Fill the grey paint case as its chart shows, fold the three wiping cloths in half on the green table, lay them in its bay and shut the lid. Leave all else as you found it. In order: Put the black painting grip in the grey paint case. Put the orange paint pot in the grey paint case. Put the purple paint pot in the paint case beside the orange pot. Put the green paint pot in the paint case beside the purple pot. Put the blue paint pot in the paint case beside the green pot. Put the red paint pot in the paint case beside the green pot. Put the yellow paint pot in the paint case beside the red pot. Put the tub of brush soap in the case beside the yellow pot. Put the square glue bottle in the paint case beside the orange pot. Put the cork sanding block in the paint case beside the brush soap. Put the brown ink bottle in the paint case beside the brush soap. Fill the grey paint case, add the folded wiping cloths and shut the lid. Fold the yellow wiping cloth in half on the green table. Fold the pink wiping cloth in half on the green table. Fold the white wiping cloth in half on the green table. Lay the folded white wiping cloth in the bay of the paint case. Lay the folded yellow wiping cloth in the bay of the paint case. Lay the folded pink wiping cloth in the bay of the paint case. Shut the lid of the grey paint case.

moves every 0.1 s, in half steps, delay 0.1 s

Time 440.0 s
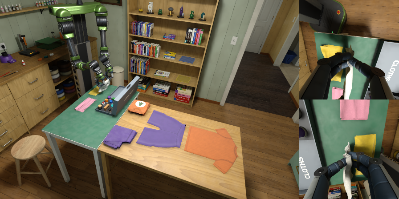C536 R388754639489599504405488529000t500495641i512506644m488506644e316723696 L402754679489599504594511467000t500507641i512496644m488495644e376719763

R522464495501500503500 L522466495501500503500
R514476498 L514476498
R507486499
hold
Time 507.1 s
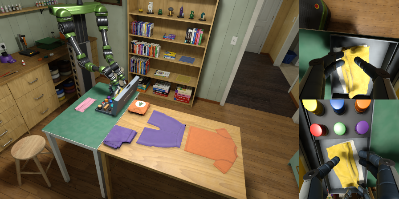C536 R428761624500600500405500530046t500468646i512531646m488531646e341711680 L438767663500600500594500467024t500521645i512480646m488480646e388710749

R496490505 L497462496
R496490503 L496468498
R496492503 L498478499
hold
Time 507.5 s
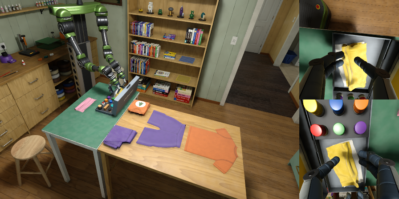C536 R427759624500600500405500530046t500468646i512531646m488531646e340711680 L438761662500600500594500467024t500521645i512480646m488480646e388710748

L499494502
hold
hold
hold
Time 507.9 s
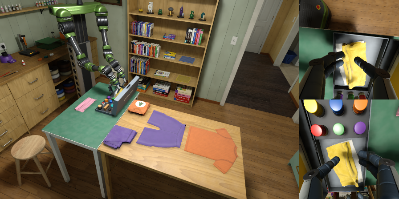C536 R427759624500600500405500530046t500468646i512531646m488531646e340711680 L438759662500600500594500467024t500521645i512480646m488480646e388710748

R486494506t500503499i500499500m500499500 L487496505t500508500i500492500m500492500
R471492508t500509498i500494499m500494499 L472492507
R452488512t500503499i500498500m500498500 L455488509
R438484512t500508498i500493499m500493499 L443486512
R425484512t500497501i500500501m500500501 L432486511500502500500
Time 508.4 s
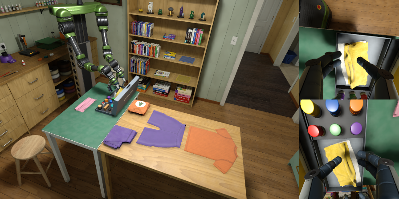C536 R424758625500600500405500530037t500474644i512528646m488528646e338713682 L435759663500600500594500467038t500528645i512473646m488473646e387711749

R415488510500502500500 L426488511
R408494506500504500500 L420492505500506500500
R401498503500508500500 L417496502500506500500
R398502499500508500500i500501500 L413500500500508500500
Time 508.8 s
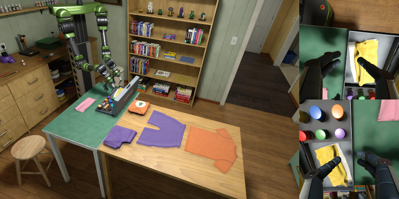C536 R412756626500600500405500531039t500471645i512527647m488527647e329717686 L424757664500600500594500466040t500529645i512472646m488472646e382713752

R393504497499510502500 L412502497500510500500
R392506494499510502500 L412504497500510500500
R392506494499510502500 L412506497500510500500
R392506494500510500500 L411506496500510500500
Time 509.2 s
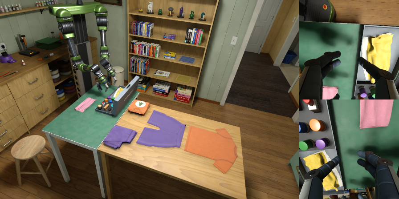C536 R396757626500600500406500535040t500471645i512528647m488527647e319721691 L411757663501600500592500462040t500529645i512472646m488472646e378715754

R393506497500510500500 L411504496500510500500
R395506496500510500500 L412504497499510502500
R400506496499510502500 L416504499499510502500
R411504496499508502500 L427504500499508502500
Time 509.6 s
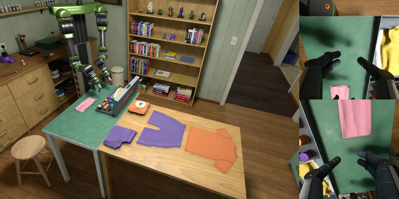C536 R379758625501600500408501540040t500471645i512528647m488527647e310724697 L398758662501600500590499457040t500529645i512472646m488472646e373716755

R426502497499508502500 L438504499500508500500
R449502500 L460502500
hold
R488500501
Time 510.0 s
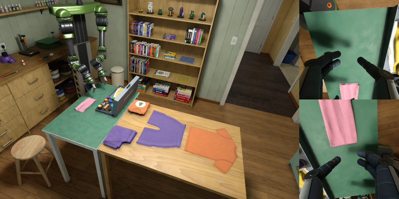C536 R367759624500600500410501544040t500471645i512528647m488527647e305724702 L387759662501600500588499453040t500529645i512472646m488472646e370716756

hold
L499498502
hold
hold
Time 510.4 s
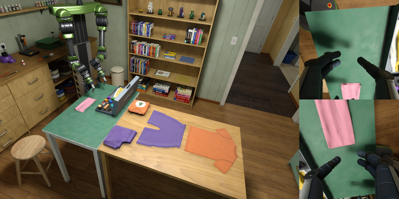C536 R366759623500600500410500544040t500471645i512528647m488527647e305725702 L387759662500600500588500453040t500529645i512472646m488472646e370716756

B500495502
B499485505
B499473508
B499463511
B499454513
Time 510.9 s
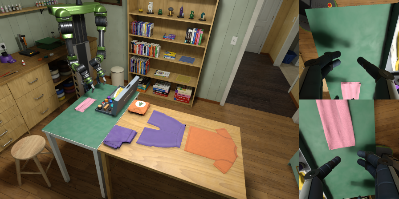C536 R365759621500600499410500543040t500471645i512528647m488527647e302725698 L385759660500600500589500454040t500529645i512472646m488472646e366716753

B498447516
B498441518
B498438519
B498436519
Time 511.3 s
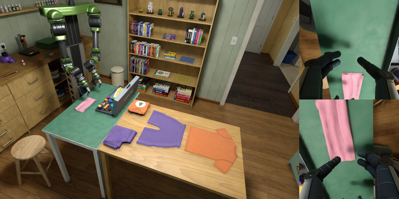C536 R358759608500600500408500540040t500471645i512528647m488527647e292725682 L377759648500600500590500457040t500529645i512472646m488472646e353716739

B498437519
B499440519
B499444517
B499450515
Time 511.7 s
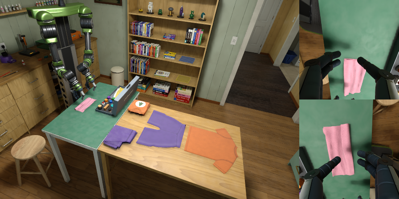C536 R349759588500600500406500534040t500471645i512528647m488527647e280725660 L365759629501600500593500463040t500529645i512472646m488472646e339716721

R502496505500500500500 B499458513
B499469510
B499479507
B499490503
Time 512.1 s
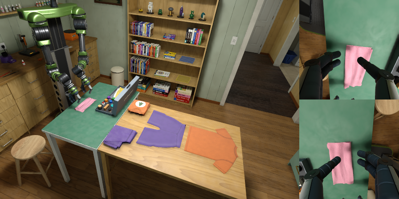C536 R344759576500600500405500531040t500471645i512528647m488527647e273725645 L359759617501600500594500466040t500529645i512472646m488472646e329716708

hold
hold
hold
R498500499
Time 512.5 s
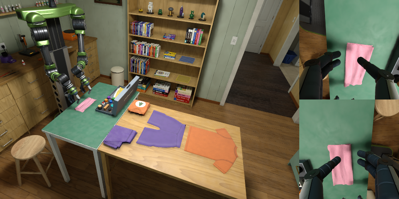C536 R344759575500600500405500530040t500471645i512528647m488527647e272725643 L359759616500600500594500467040t500529645i512472646m488472646e327716706

hold
hold
hold
hold
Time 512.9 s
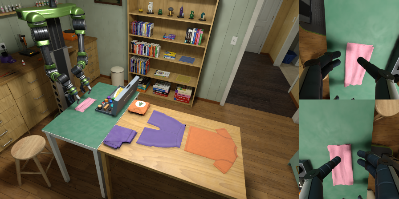C536 R344759574500600500405500530040t500471645i512528647m488527647e272725643 L358759616500600500594500467040t500529645i512472646m488472646e327716706

R500508504 L500508504t500499500i500502500m500502500
R500518504500502500500 L501518503t500497500
R500532504 L499532502t500499500
R502540505499504497500 L499542502499502497500t500496499i500503499m500503499
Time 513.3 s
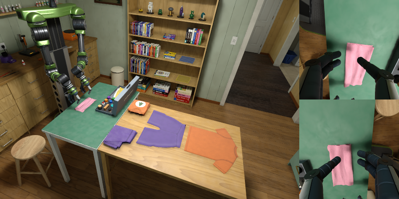C536 R344760575500600500405500530040t500471645i512528647m488527647e272725643 L358759616500600500594500467039t500528645i512473646m488473646e327716706

R502546505 L500548504t500501500i500500501m500500501
R503548508 L500550504m500499501
R501546507499502497500 L500546504498502499500t500502501i500499501
R502542505 L500542504
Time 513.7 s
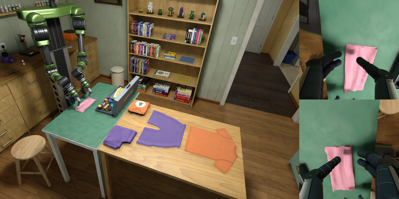C536 R344767575501600500405501532040t500471645i512528647m488527647e270725645 L359767616502600500594499466036t500527645i512474647m488474647e327717707

R503536504 L501536503
R501528503 L501530503498500499500
R501522503 L501524503
R501518503 L501520503
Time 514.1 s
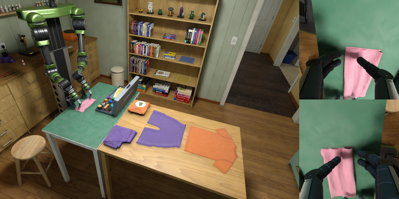C536 R345773575502600500405502533040t500471645i512528647m488527647e270725646 L359773616502600500594498465038t500528646i512473647m488473647e327717708

R501514503 L499514502
R499512502 L499512502
R499508502 L499508502
R499506502
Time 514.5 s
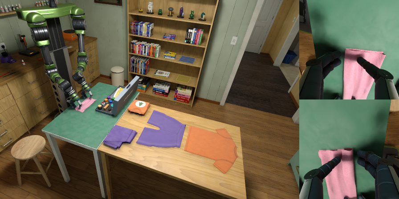C536 R345776575502600500405502533040t500471645i512528647m488527647e269725646 L359776616502600499594498466038t500528646i512473647m488473647e327717708

L499502502
Lm500500499
Rm500501500
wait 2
R504502500t500508500i500491500m500491500 L506502501t500491500i500509500m500508500
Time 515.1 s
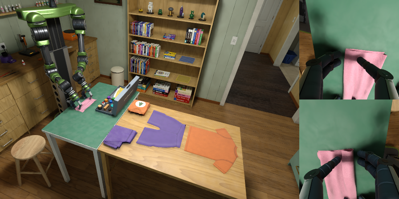C536 R345776575502600500405502533040t500471645i512528647m488527647e270725646 L359777616502600499594498465038t500528646i512473647m488473646e327717708

R510502498t500512500i500488500m500488500 L510502498t500488500i500512500m500511500
R515502496t500512500i500487500m500488500 L515502496t500492500i500509500m500508501
R518502495t500505499i500495499m500496499 L517504497t500494498i500506498m500504499
R518502495t500512495i500487496m500490496 L518504495t500486495i500512496m500510497
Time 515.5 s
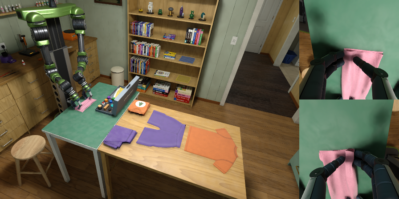C536 R346776575502600500406502533019t500482645i512520647m488517647e270725645 L360776615502600499594498465020t500518646i512480647m488482647e328716707

R515502496t500519492i500482494m500484494 L515502496t500480491i500518494m500515494
R512500497t500517492i500484494 L512500497i500515495m500514495
R510496498t500509496i500491497 L510498498t500492497i500508498m500508498
R506496501t500503499i500496499m500496499 Lt500498500i500504499m500503499
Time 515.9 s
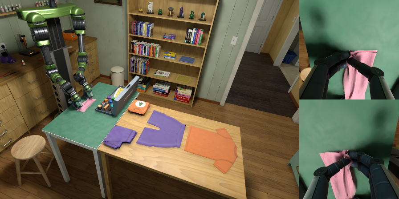C536 R349777574502600500405502533000t500495640i512508643m488507643e272725643 L363777614502600499594498466000t500504640i512492643m488492643e328716706

Rt500500501i500499500m500499500 Lt500501501i500502500m500501500
Rt500498502i500501501m500500501 Lt500502502i500500501m500500501
Rt500496502i500502501m500501501 Lt500503502i500499501m500498501
Rt500496502i500502501m500502501 Lt500504502m500498501
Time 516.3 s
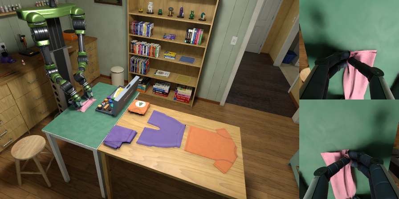C536 R349777574502600499405502533000t500493642i512508644m488508644e272724643 L363777614502600499594498466000t500506642i512491645m488491644e329716706

Rt500496502i500502501m500502501 Lt500503502i500498501m500498501
R499498502t500497502i500502501m500502501 Lt500503502m500498501
Ri500502501m500502501 Li500498501m500498501
Rt500498501i500502501
hold
Lt500502501
Rt500501500i500499500m500499500 Lt500501500i500501500m500501500
Rt500508497i500493498m500493498 Lt500493497i500506498m500507498
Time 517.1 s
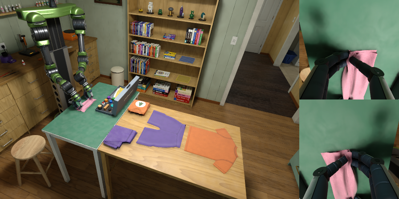C536 R349777574502600499405502533005t500489644i512512646m488511646e272724643 L363777614502600499594498466003t500509644i512490646m488489646e329716705

Rt500516492i500486494m500486494 Lt500484492i500513494m500514494
Rt500521488i500482492m500483492 Lt500480488i500517492m500517492
Rm500484493 Lt500482489
Lm500515493
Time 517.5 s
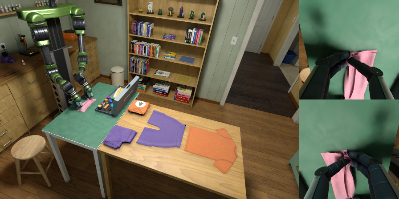C536 R349777574502600500405502533000t500495642i512507644m488506645e272724643 L363777614502600499594498466000t500504642i512492645m488493644e329716705

Li500516492
Rm500485492
hold
R499496502 L501494503
R501492503 L501492503
R502488501 L501488503
R502484501 L502484501
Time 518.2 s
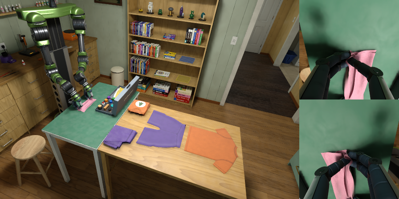C536 R349777574502600500405502533000t500495642i512506644m488506645e272724643 L363777614502600499594498466000t500504642i512492645m488493644e329716706

R504480500 L504480502
R504476500499502502500 L506478501
R507474499 L509474500
R509472500 L510472498501500503500
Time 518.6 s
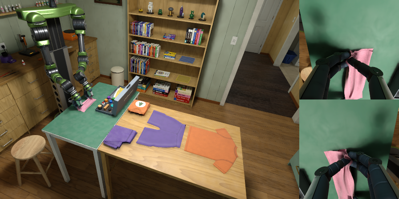C536 R350774573502600499406502533000t500495642i512506644m488506645e273724642 L364774614502600499594498465000t500504642i512492645m488493644e329716705

R512470499501500503500 L512470497
R512468497 L512470497
R512472497 L512472499
R510476498 L510476498
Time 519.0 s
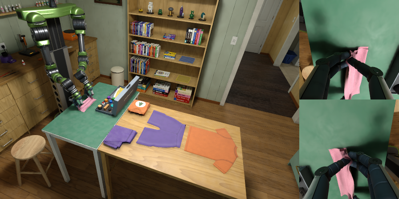C536 R352770573500600500406501533000t500495642i512506644m488506645e274724641 L366770613501600500594499466000t500504642i512492645m488493644e330715704

R504484500
L502490501
hold
hold
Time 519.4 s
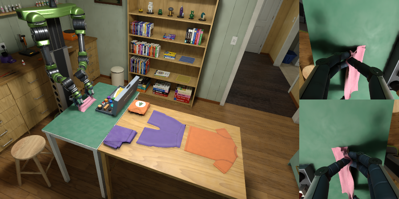C536 R353767573500600500406500533000t500495642i512506644m488506645e276724640 L367767613501600500594499465000t500504642i512492645m488493644e330715704

hold
R504492502 L504492502
R505484503 L505486503
R508476502 L508476502499498502500
R509470500 L509472500
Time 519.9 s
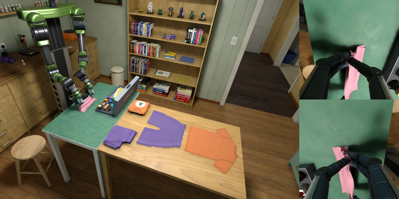C536 R353766573500600500406500533000t500495642i512506644m488506645e276724639 L367766613501600500594499465000t500504642i512492645m488493644e331715703

R511466501 L511466501
R511462501 L511464501500498500500
R511460501 L513460502
R511458501500498500500 L511458501500496500500
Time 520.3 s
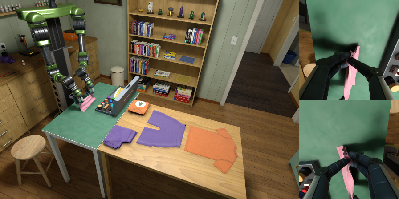C536 R355761572500600500406500533000t500495642i512506644m488506645e278724638 L369762613500600499594500467000t500504642i512492645m488493644e331714703

R513456502 L511456501
R513456502500496500500 L510456503500496500500
R512458503500496500500 L510456503500496500500
R510460503 L509460504
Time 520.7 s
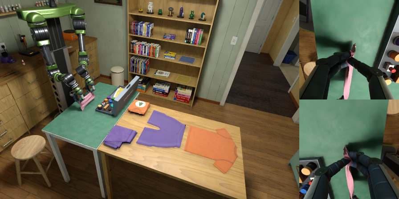C536 R357756572500600500405500532000t500495642i512506644m488506645e280723636 L370756612500600499595500468000t500504642i512492645m488493644e332713701

R510464503500496500500 L507464504502496501500
R507468504 L506470505
L505478504
R501486503
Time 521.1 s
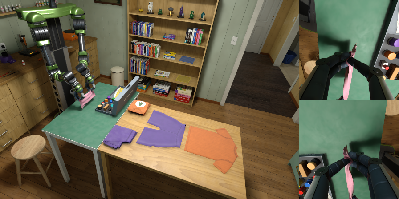C536 R358750572500600500405500530000t500495642i512506644m488506645e282722634 L372750613500600500595500470000t500504642i512492645m488493644e333712700

hold
hold
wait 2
R507496508500498500500 L504498511498498499500
R514494516500496500500 L509496518498496499500
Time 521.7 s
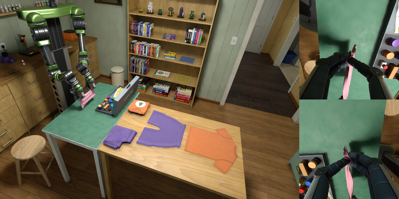C536 R358749572500600500405500530000t500495642i512506644m488506645e282722634 L372749613500600500595501470000t500504642i512492645m488493644e333712699

R525492526500494500500 L515492528498494499500
R531490533500492500500 L521490535500492500500
R535488537500492500500 L525490541500492500500
R539488539500490500500 L526488542500492500500
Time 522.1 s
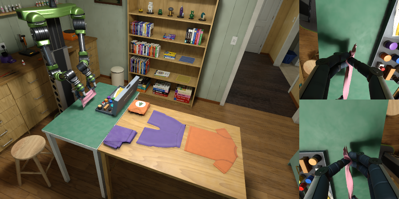C536 R361748575500600500404500528000t500495642i512506644m488506645e284722634 L374748615500600499596500473000t500504642i512492645m488493644e334713701

R540488542500490500500 L527488544500490500500
R542488543500490500500 L529488545501490498500
R542488543500490500500 L529488545501490498500
R542486541500490500500 L529488545500490500500
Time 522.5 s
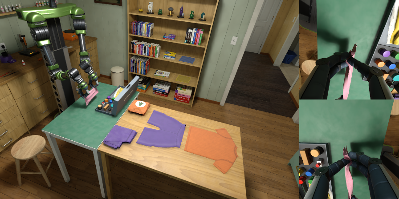C536 R367747581500600500403500523000t500495642i512506644m488506645e286721634 L378747622500600499597500477000t500504642i512492645m488493644e334715705

R541488540500490500500 L527488544500490500500
R537488538500492500500 L526490542500492500500
R533490534500492500500 L524490538500492500500
R528490529 L518490531
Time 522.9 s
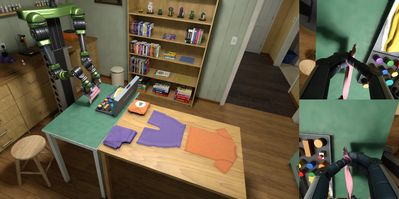C536 R374745586500600500402500518000t500495642i512506644m488506645e289721634 L383745628500600500598500482000t500504642i512492645m488493644e335716708

R519492520 L512492521502496501500
hold
hold
hold
